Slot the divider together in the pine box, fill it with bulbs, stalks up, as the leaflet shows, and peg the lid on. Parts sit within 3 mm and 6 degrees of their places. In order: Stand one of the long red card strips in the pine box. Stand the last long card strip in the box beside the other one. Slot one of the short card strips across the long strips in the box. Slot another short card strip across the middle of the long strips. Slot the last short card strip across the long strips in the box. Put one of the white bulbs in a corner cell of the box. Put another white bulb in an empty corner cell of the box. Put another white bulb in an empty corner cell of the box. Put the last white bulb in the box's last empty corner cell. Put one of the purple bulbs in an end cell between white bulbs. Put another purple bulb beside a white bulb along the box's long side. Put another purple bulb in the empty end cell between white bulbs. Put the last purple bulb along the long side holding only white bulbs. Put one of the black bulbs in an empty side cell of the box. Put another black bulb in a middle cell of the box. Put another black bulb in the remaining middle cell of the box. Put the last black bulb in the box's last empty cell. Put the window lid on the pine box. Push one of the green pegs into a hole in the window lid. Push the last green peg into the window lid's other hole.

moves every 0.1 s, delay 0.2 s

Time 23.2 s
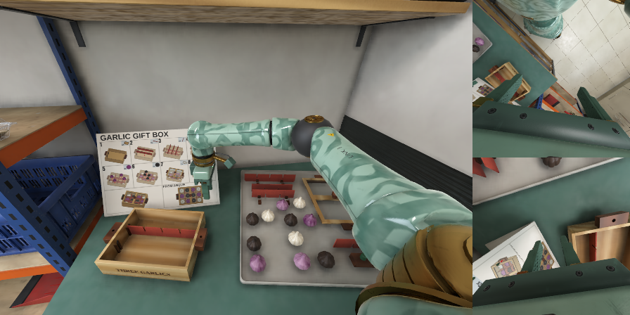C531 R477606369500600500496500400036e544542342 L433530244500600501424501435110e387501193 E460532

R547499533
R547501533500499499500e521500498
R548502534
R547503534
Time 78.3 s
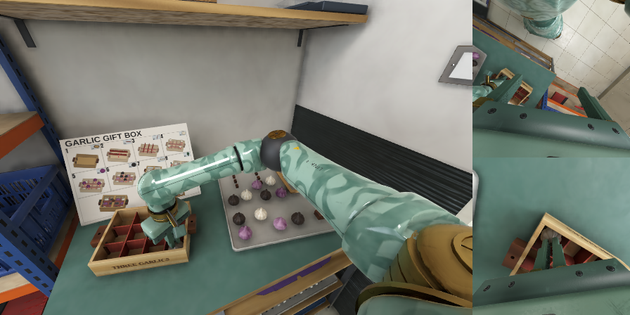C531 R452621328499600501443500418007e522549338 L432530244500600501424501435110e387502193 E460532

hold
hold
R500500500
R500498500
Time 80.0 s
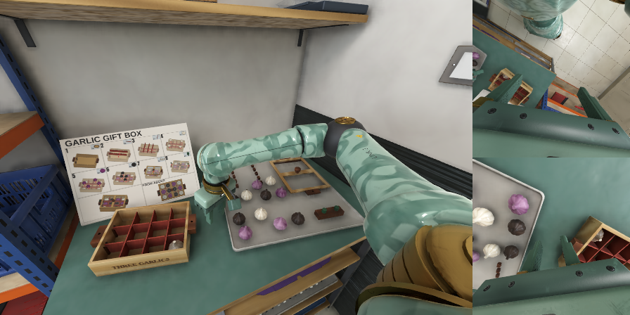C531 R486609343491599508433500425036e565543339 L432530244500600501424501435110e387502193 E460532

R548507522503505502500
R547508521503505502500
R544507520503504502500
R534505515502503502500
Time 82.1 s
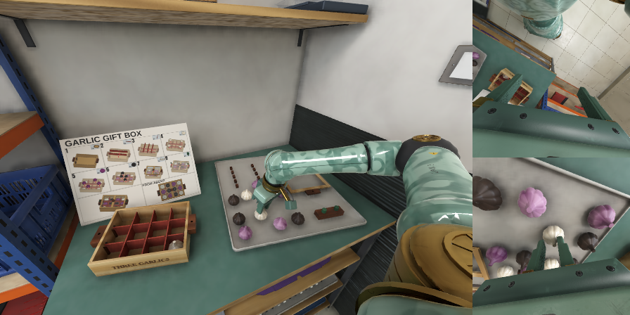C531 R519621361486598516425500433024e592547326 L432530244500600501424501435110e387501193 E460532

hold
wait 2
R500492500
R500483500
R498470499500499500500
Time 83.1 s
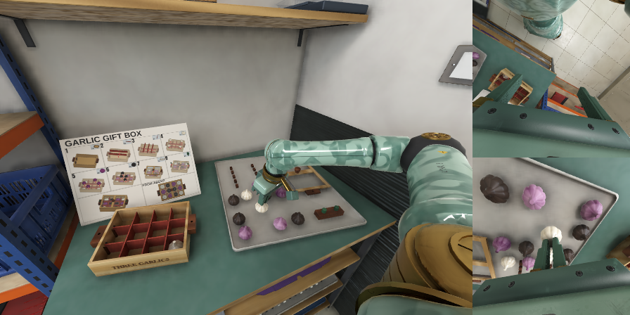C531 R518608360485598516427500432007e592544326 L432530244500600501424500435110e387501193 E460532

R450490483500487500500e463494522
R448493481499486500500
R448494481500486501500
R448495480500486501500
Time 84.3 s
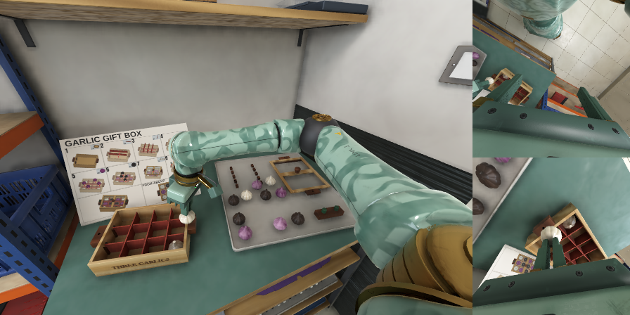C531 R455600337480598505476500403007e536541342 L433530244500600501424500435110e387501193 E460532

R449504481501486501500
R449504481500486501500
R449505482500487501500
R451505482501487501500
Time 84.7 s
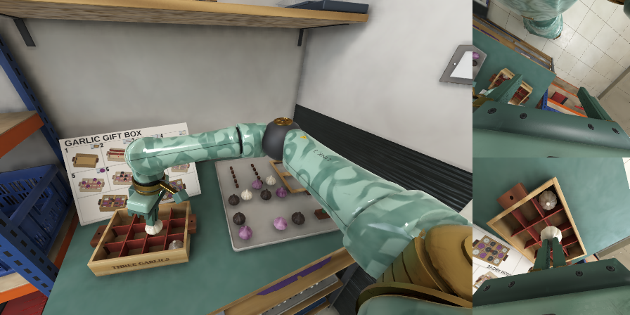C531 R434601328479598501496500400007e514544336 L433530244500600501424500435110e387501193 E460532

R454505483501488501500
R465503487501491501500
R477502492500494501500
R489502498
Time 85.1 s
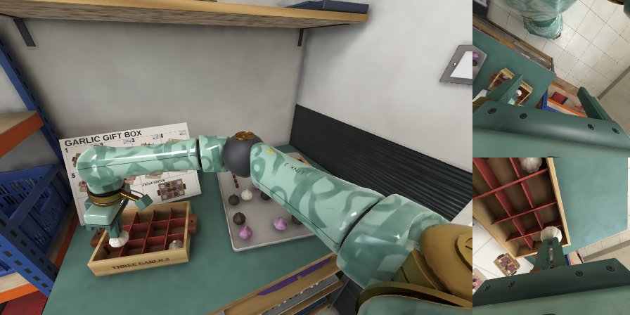C531 R414603321480598497514499401007e496547325 L433530244500600501424500435110e387501193 E460532

R497503500
hold
R501501501
hold
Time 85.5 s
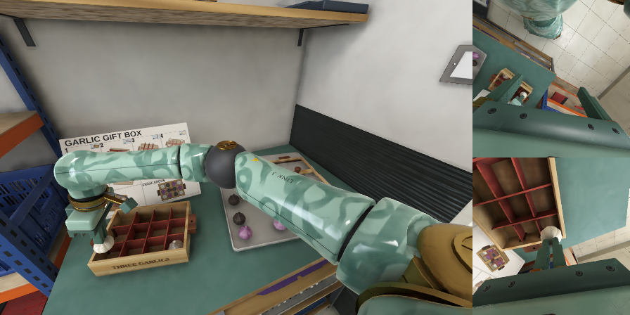C531 R409604319479598496517500402007e494548323 L433530244500600501424500435110e387501193 E460532

hold
hold
R501506500
R501514500501499501500
R500523499
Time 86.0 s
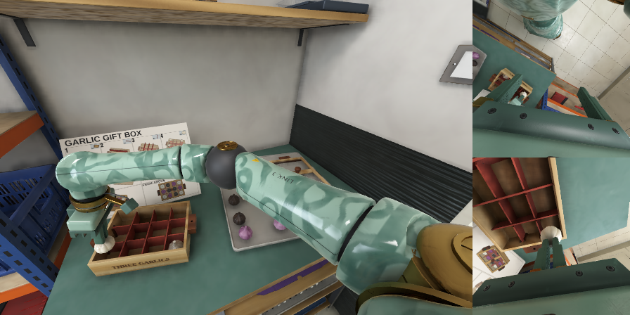C531 R409605320479598496517500401007e494549323 L433530244500600501424501435110e387501193 E460532

R500526500
R501526499
R501521499
R501515500
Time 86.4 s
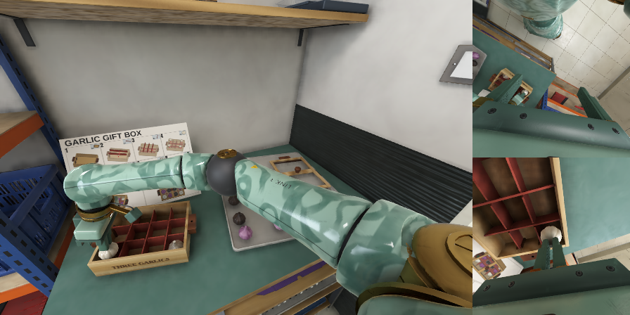C531 R409615320478598496518500402007e494555322 L433530244500600501424501435110e387501193 E460532

R500510500
R500504500
R500501499
hold
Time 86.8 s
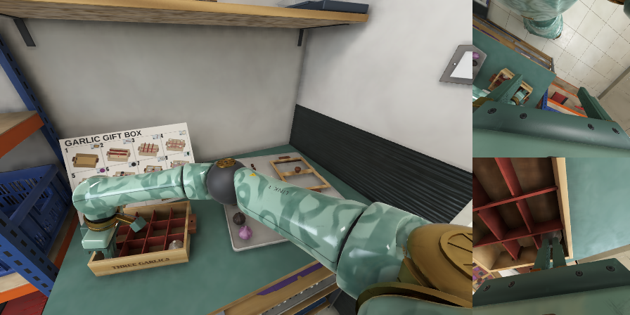C531 R409620320478598497518501402007e494558321 L433530244500600501424501435110e387501193 E460532

hold
R501501499500500500510
hold
hold
R500499500
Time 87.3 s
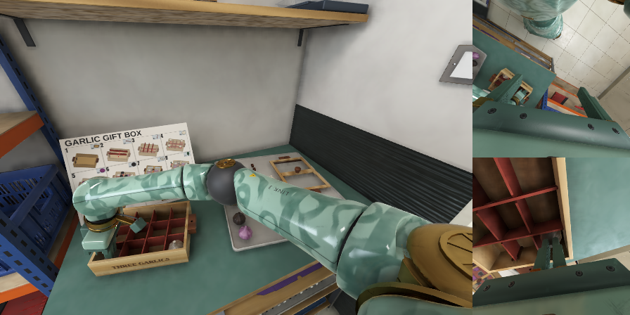C531 R410621320478597497518501402017e494558321 L433530244500600501424501435110e387501193 E460532

R500494500
R500487500
R507481504500503500500e507485509
R518478512500507501500
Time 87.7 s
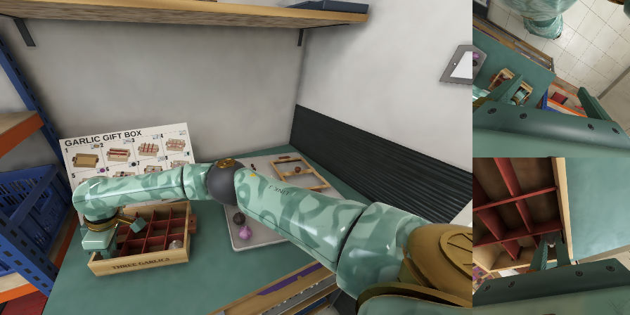C531 R410619320478597497518501402017e494557321 L433530244500600501424501435110e387501193 E460532

R531481520500511502500
R541488527500514502500
R546492530500516503500
R548494531500516503500
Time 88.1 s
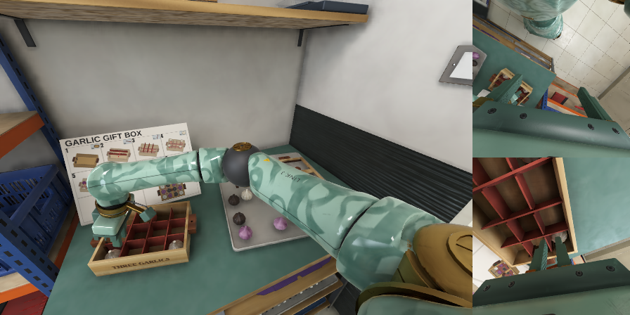C531 R421612327475597501504502400017e506551331 L433530244500600501424501435110e387501193 E460532

R548494531500517503509
R548495531500517502500
R549496531500517502510
R548497531500516502500
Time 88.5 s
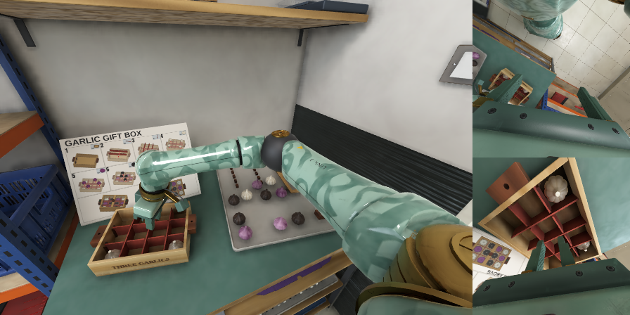C531 R440609340472596508479502402026e528549340 L433530244500600501424501435110e387501193 E460532

R549498532500517503500
R549499532501517503500e547495501
R549501531501517502500
R548502531502516502500
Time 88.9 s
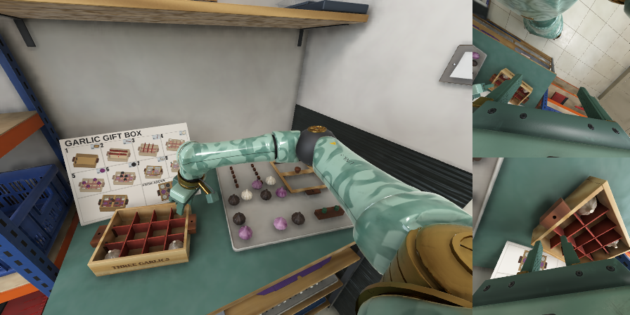C531 R460608354470594515457501410036e548548342 L433530244500600501424501435110e387501193 E460532

R548503531502516502500
R548504531502517502500
R548505530502517502500
R548505531502516502500
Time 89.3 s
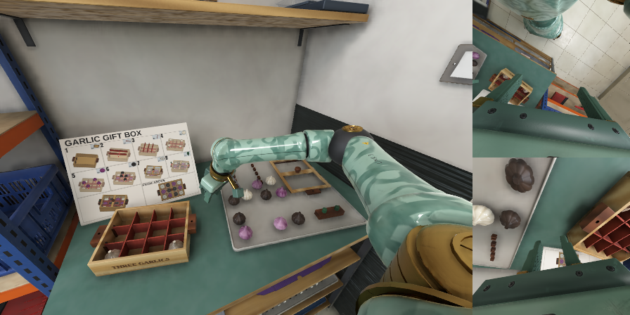C531 R480610367471593524436501423036e566547339 L433530244500600501424501435110e387501193 E460532

R548505530502516502500
R547505530502516502500
R540505525502514501500
R529504518501510501500
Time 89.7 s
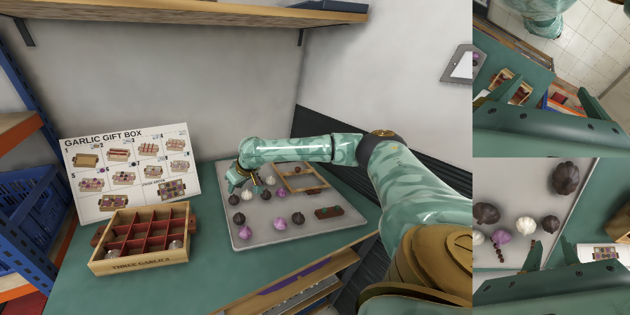C531 R500612380475591533420500440036e579548334 L433530244500600501424501435110e387501193 E460532

R516502510501506501500
R507501504
hold
hold
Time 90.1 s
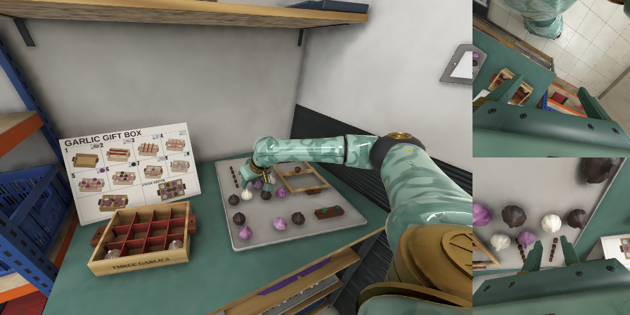C531 R508613385477590536414499448036e583548332 L433530244500600501424501435110e387501193 E460532

hold
R498505497500500500488
R497510495
R497513496
R498512497e496500502
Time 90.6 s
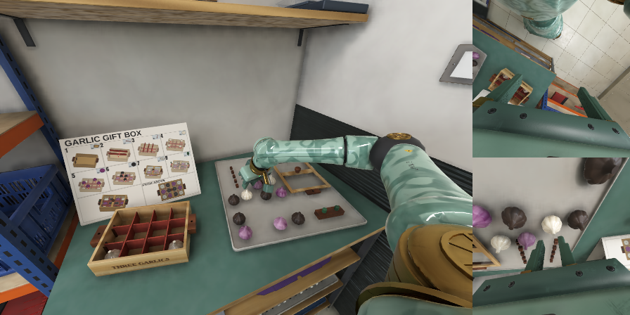C531 R507615384478590536414500448024e583549332 L433530244500600501424501435110e387501193 E460532

R500509498
R500505499
hold
hold
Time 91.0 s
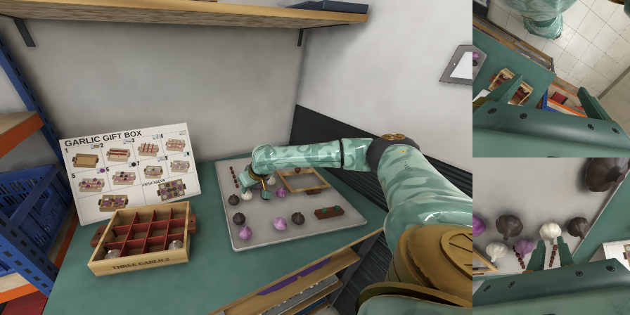C531 R507620384478590536414500448024e581549333 L433530244500600501424501435110e387501193 E460532

hold
R501499500500500500476
hold
hold
hold
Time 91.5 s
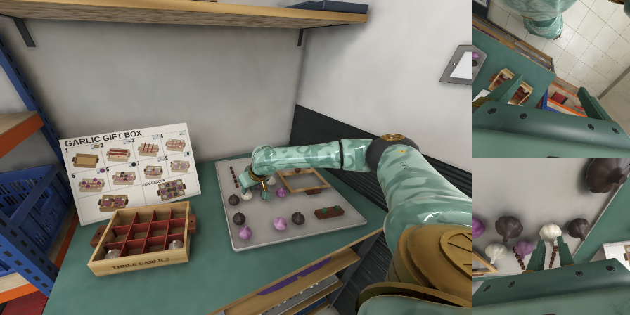C531 R507620384478590536414500448009e581549333 L433530244500600501424501435110e387501193 E460532

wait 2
R500492500
R499482500
R497469499
R492462497500499500500
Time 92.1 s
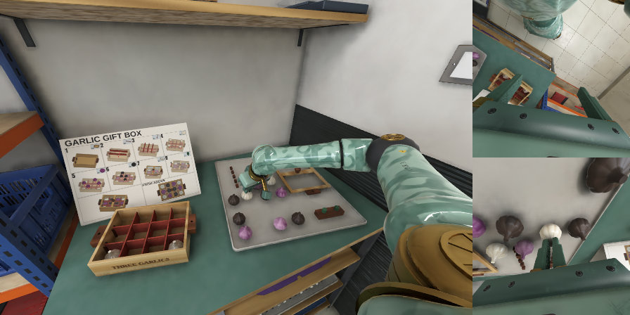C531 R507618384478590536414500448007e582548332 L433530244500600501424501435110e387501193 E460532

R478466492500497500500
R463476487500495499500
R452485484500495499500
R448490483500494500500
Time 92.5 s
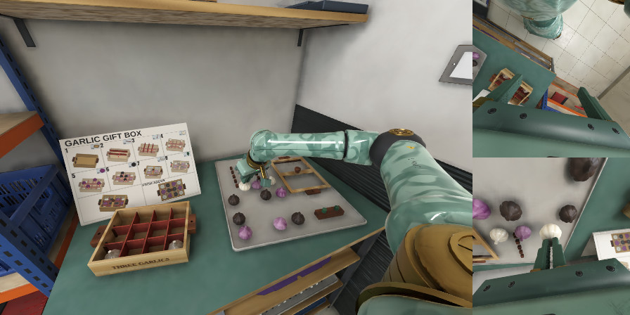C531 R501605382476590536416500446007e578546335 L433530244500600501424500435110e387501193 E460532

R447493482500494501500e461496513
R447493482500494501500
R447494482500494500500
R447496481500494500500
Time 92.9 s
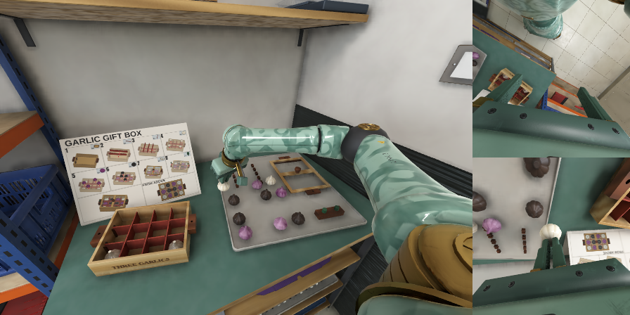C531 R479601374474590534421500439007e562545340 L433530244500600501424500435110e387501193 E460532

R447497482501493501500
R448497482501493501500
R448499481500494501500
R447500481500494500500
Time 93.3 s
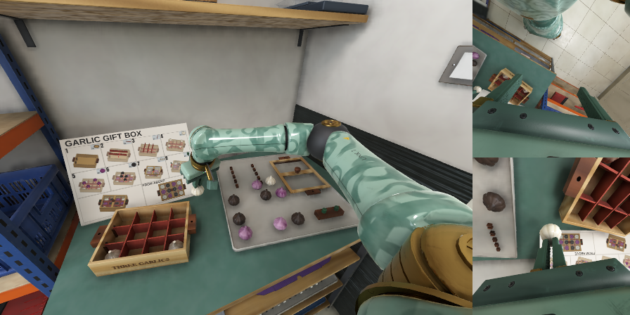C531 R457600367471591531427500432007e543545342 L432530244500600501424500435110e387501193 E460532

R447503482500494500500e451501492
R447504482501494501500e452502488
R447504482501494501500e452505484
R448504481500493501500e452506481
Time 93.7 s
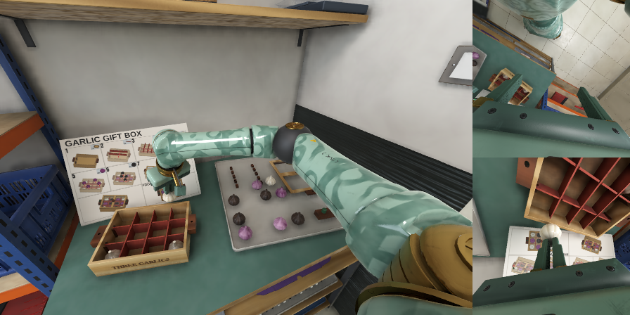C531 R435600359469591528433500426007e522546339 L433530244500600501424500435110e387501193 E460532

R449506482500493501500
R452505484501494501500
R463503487501496501500
R477502491501498501500
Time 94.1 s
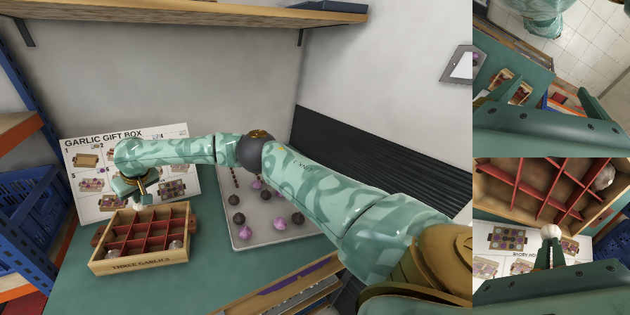C531 R413602351466591525440500420007e502548329 L433530244500600501424500435110e387501193 E460532

R490503497
R497504500500499500500
hold
hold
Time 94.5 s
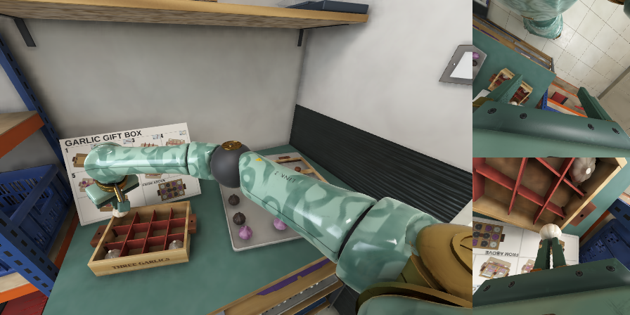C531 R404604348465590525442500418007e495550324 L433530244500600501424500435110e387501193 E460532

R501500500
hold
hold
hold
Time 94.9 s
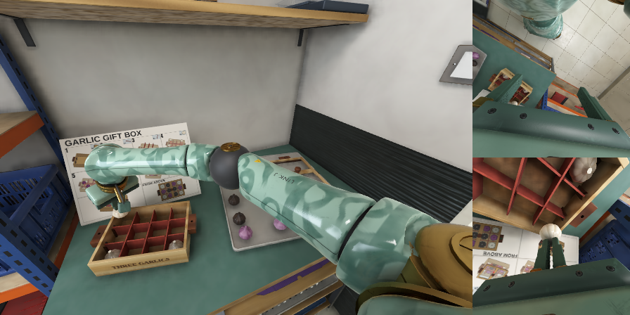C531 R404604348465591524443500418007e495550324 L433530244500600501424501435110e387501193 E460532

R501505499
R501512499
R501521499501500501500
R501525500
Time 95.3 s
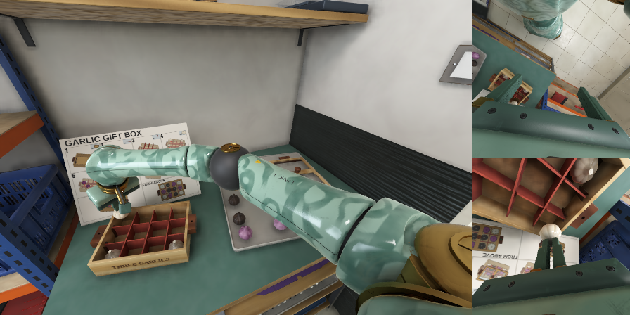C531 R405607348465591524443500418007e495551324 L433530244500600501424501435110e387501193 E460532

R501524500
R500521499
R500515499500500500500
R500510499
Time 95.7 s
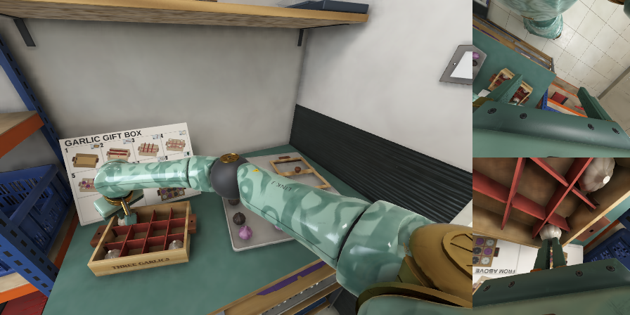C531 R405617348464590525443500418007e495557322 L433530244500600501424501435110e387501193 E460532

hold
hold
hold
R501500500500500500510
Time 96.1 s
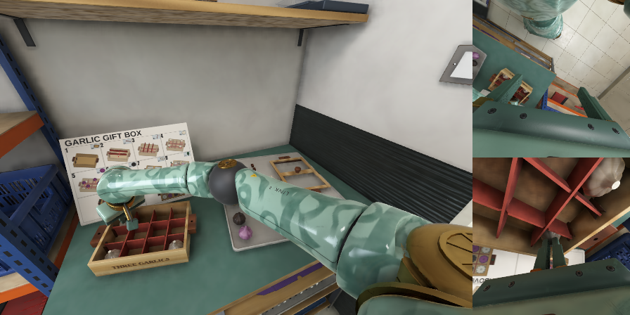C531 R404620348465590525443500418007e494558322 L433530244500600501424501435110e387501193 E460532

hold
hold
hold
R500495499
R500487500
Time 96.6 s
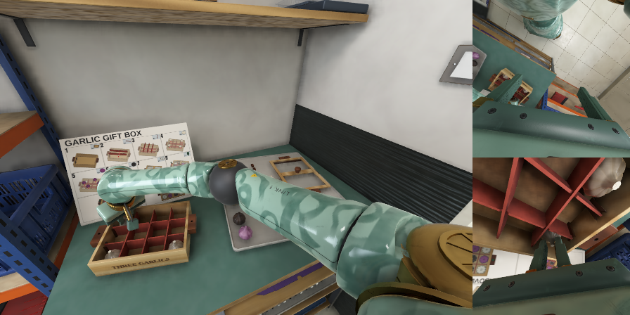C531 R405620348465590525443500418017e495558322 L433530244500600501424501435110e387501193 E460532

R508481503
R522480509499501498500e520485518
R536484516497502497500e530485524
R546489521497503496500
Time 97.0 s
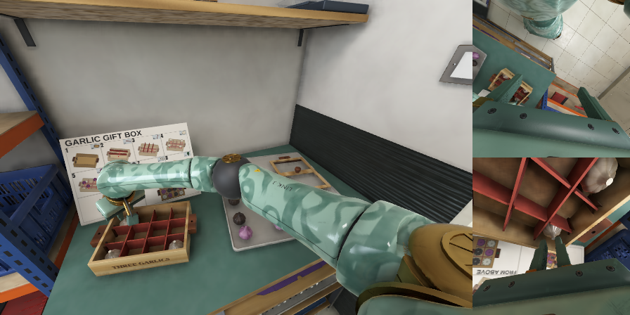C531 R409614350465591525442500418017e499555326 L433530244500600501424501435110e387501193 E460532

R552494523496503496500
R554495523496502496500
R554496523496502495500
R554496523496502495500
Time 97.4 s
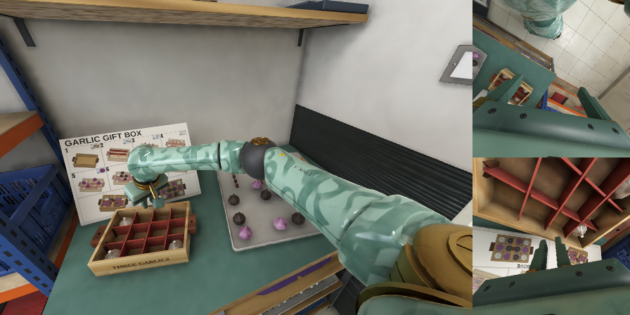C531 R428610359471593522440499420017e516551336 L433530244500600501424501435110e387501193 E460532

R553496523496503495510
R553496523496503495500
R553497523497502496511e537493506
R554498523497503496500
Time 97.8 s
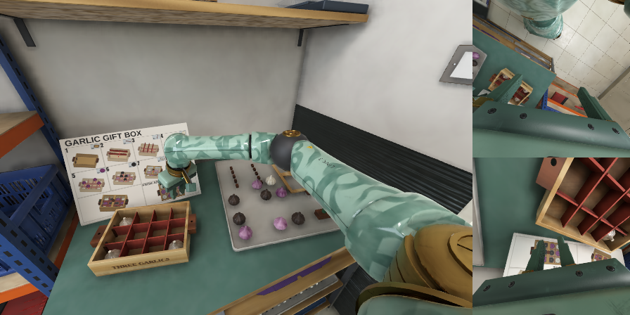C531 R450608369477596518437500423027e532550341 L433530244500600501424501435110e387501193 E460532

R554499522496503496500
R554500523496503495500
R553501523496502495500
R553501523496502496500
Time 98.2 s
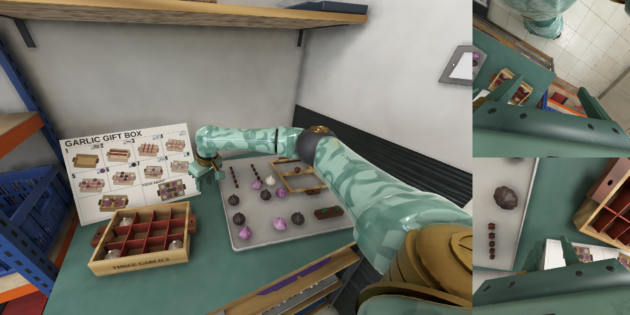C531 R472609379483598514434499425036e547548342 L432530244500600501424501435110e387502193 E460532

R553502522496503496500
R553503522497503496500
R552503522497503496500
R552504522497502496500
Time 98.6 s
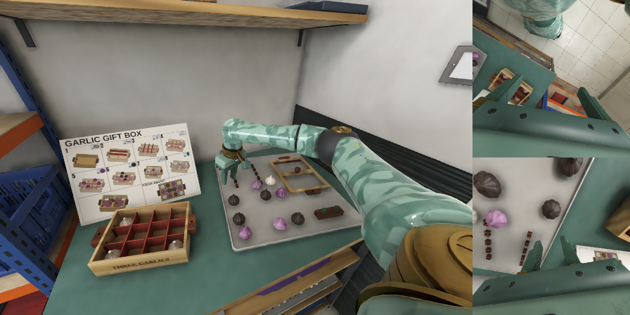C531 R494610388489599509431499427036e558548341 L432530244500600501424501435110e387502193 E460532

R552504522496502496500
R553504522496503496500
R552504522497503496500
R550504522497502496500
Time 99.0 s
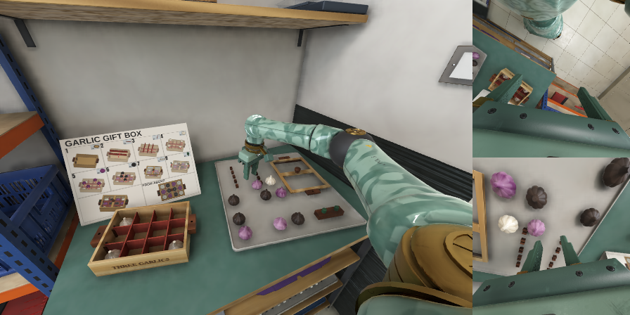C531 R516611398494600504429499430036e564549339 L432530244500600501424501435110e387502193 E460532

R543503518497502496500
R530503513498502497500
R517502507
R507501503
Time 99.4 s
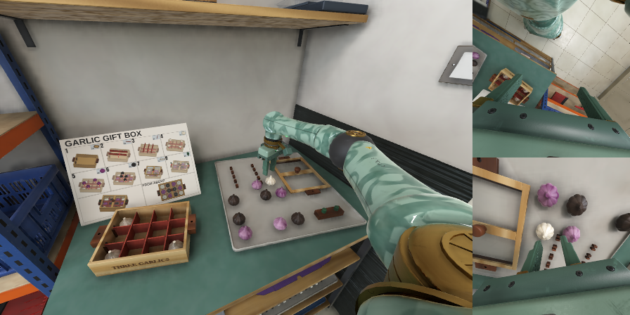C531 R533613406499600500427499432036e563550340 L432530244500600501424501435110e387502193 E460532

hold
hold
hold
hold
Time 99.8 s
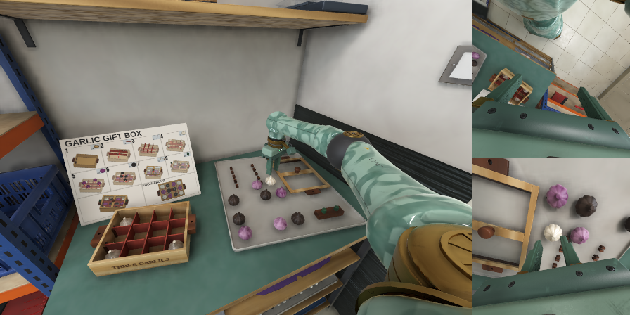C531 R535614407499600500426499432036e562551340 L432530244500600501424501435110e387502193 E460532

R498506499500500499488e497499501
R496512499
R496515499500500500500
R498513499
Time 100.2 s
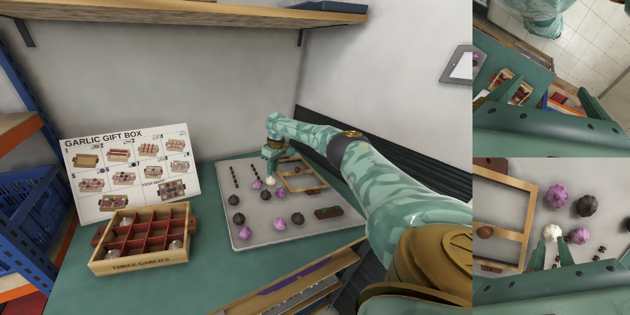C531 R534616406500600500426500432024e561551340 L433530244500600501424501435110e387501193 E460532

R500510499
R500505500
R500502500
hold
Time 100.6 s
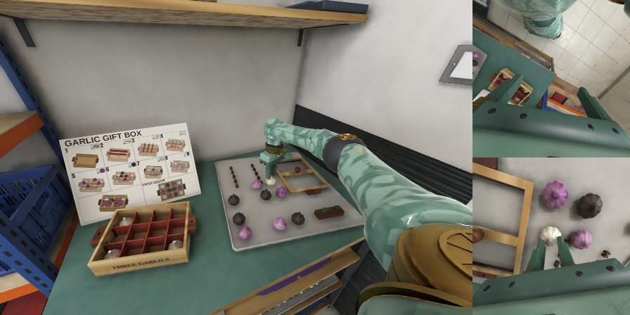C531 R533620406500600500426500432024e560553340 L433530244500600501424501435110e387501193 E460532

hold
R500499499500500500476
hold
R500500500
hold
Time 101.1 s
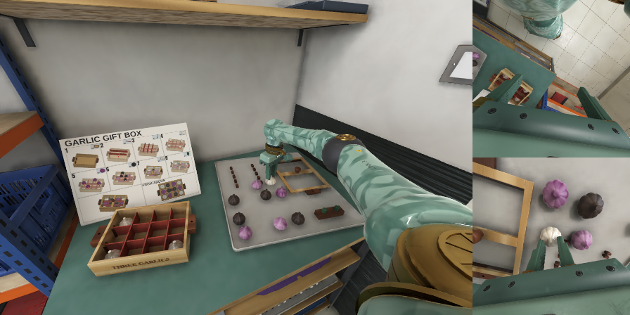C531 R533620406500600500426500432008e560553340 L433530244500600501424501435110e387501193 E460532

hold
hold
R500491500
R500481499
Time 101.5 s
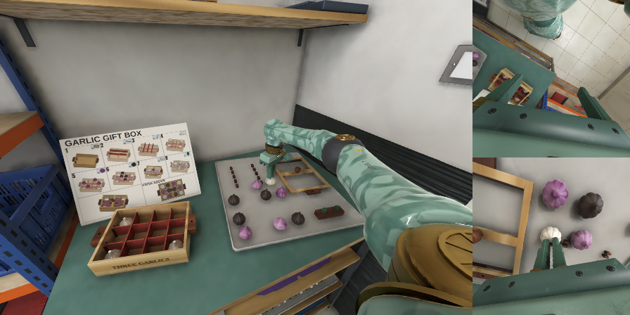C531 R533621406500600500426500432007e560553340 L433530244500600501424501435110e387501193 E460532

R498468498
R493461495
R478465487500498500500
R464476479500497500500
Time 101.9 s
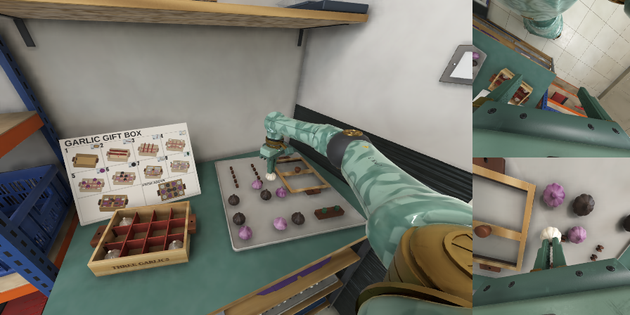C531 R532609405500600500426500432007e563548340 L433530244500600501424500435110e387501193 E460532

R454486474499497500500
R451491472499497500500e489492503
R449493471499496500500
R450493471500496500500
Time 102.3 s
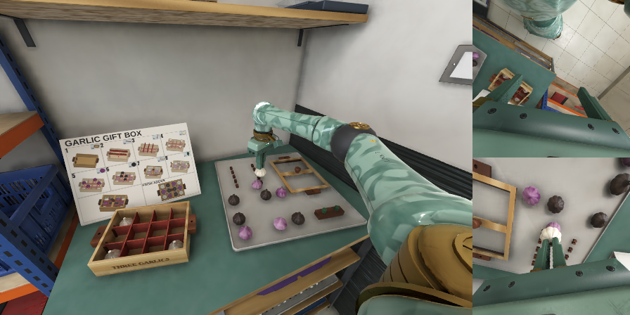C531 R515602396500600500429500429007e562544340 L433530244500600501424500435110e387501193 E460532

R450495470500496501500
R450497471499496501500
R450498471499496500500
R450500471500497500500
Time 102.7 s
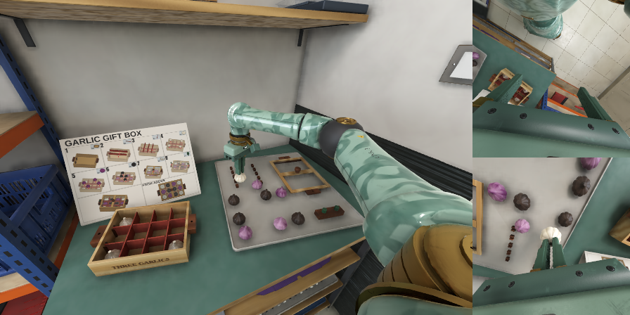C531 R494600383500600500434500425007e554543342 L433530244500600501424500435110e387501193 E460532

R450501471500497500500
R451503471500496501500
R450504471500496501500
R451505472500497501500
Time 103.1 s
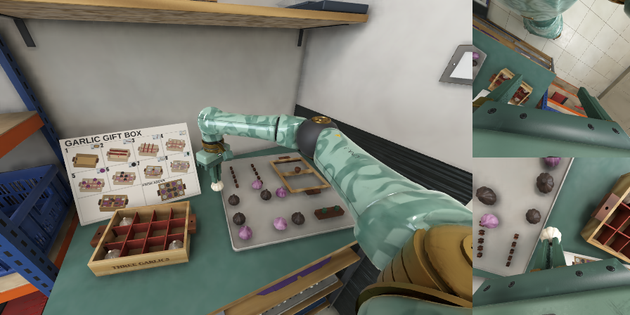C531 R473600371501600500437500422007e539543342 L433530244500600501424500435110e387501193 E460532

R451505472500497500500
R455506473500497500500e460500490
R465504479500497500500
R477502486500498501500
